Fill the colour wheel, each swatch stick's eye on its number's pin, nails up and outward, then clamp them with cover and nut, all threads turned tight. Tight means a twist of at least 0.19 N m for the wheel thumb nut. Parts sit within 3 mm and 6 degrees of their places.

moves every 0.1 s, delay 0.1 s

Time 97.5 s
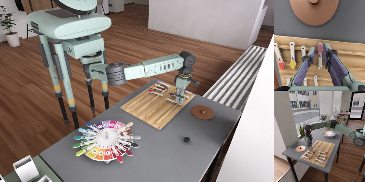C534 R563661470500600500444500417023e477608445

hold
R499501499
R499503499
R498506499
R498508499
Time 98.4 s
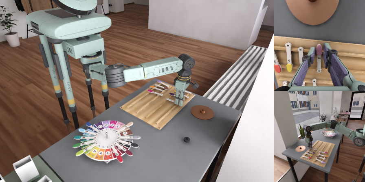C534 R562665470500600500444500417023e476610444

hold
hold
R500500500500500500489
hold
hold
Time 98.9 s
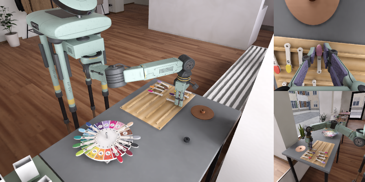C534 R562666470500600500444500417022e476610444

hold
hold
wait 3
R500498501
R500496501
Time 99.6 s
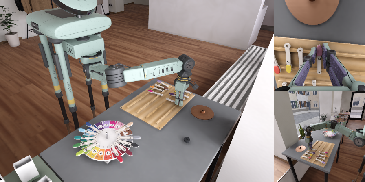C534 R562666470500600500444500417016e476610444

R499492500
R498489499500499500500
R494486496500498500500
R488485492500495500500
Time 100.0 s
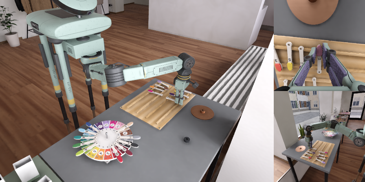C534 R562663470500600500444500417016e475608444

R476484486500490500500
R465485481500483500500
R455488475500476500500
R448490470500468501500
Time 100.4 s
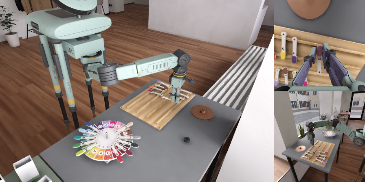C534 R553657465501600500456500410016e466606440

R442492467500462501500
R441493467500460501500
R440494467500459501500
R440493466500458502500e442510494
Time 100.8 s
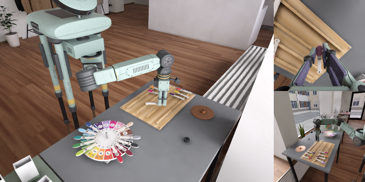C534 R530653452501600500505499400016e443608433

R439493465500457502500e440504500
R440493466500458501500e437494508
R443496468500462501500e442495511
R447499470500468501500e448495514
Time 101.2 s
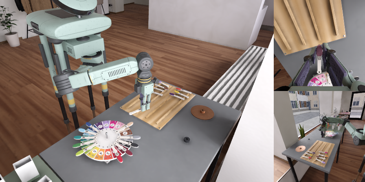C534 R506650438501600500560499420016e418610432

R455504475500475501500e458502512
R463507479500482501500
R475509486500490501500
R485510491500495501500e485500506
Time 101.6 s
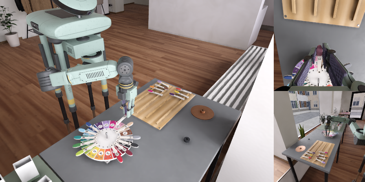C534 R487651428501600500585499447016e399611437

R493508495e492492506
R498505498e496490505
Re498494503
hold
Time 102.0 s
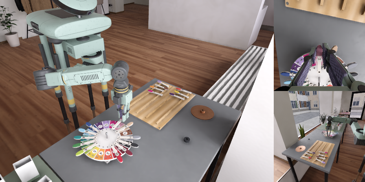C534 R483654425500600500587500451016e395610439

hold
hold
R500501501
R500502501
R500504501
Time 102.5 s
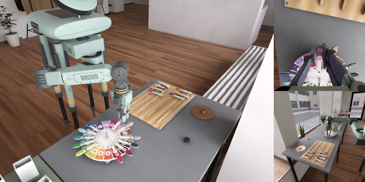C534 R483655425500600500587500450016e395609439

R501505500
R501506500500499499500
R501506500
R500505500
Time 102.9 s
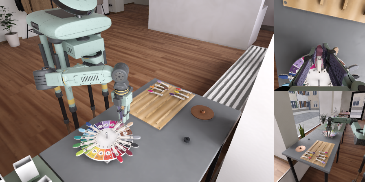C534 R483657426500600500587500451016e395610439

R500503500500500500510
R500502500500500500506
hold
hold
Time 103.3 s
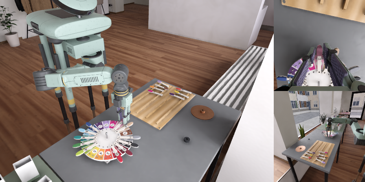C534 R483658426501600500587499451022e395611439

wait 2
R500499500
R500496500
R500492500
R500490502500501500500
R503487506500502500500
